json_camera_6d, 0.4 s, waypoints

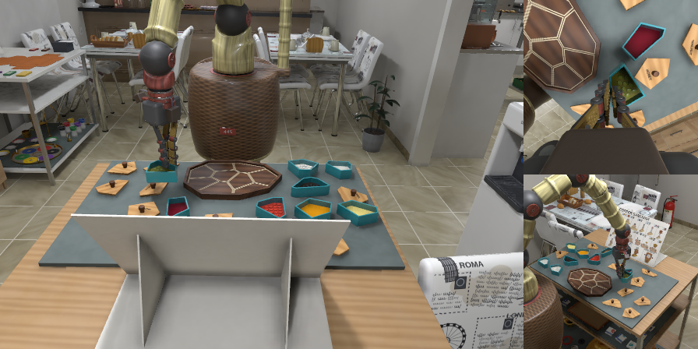R -261 -38 1045, -3 87 49, -51 41 -76, 3. Base. Camera 599, 3 -87 -48
{"arm": {"position": [-0.261, -0.038, 1.045], "rotation": [0.861, 0.274, -0.429, -0.508, 0.407, -0.759], "gripper": 0.003}, "base": [0.000, 0.000, 0.000]}

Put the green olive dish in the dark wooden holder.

{"arm": {"position": [-0.200, -0.066, 1.097], "rotation": [0.998, -0.001, 0.070, 0.061, 0.491, -0.869], "gripper": 0.000}, "base": [0.000, 0.000, 0.000]}
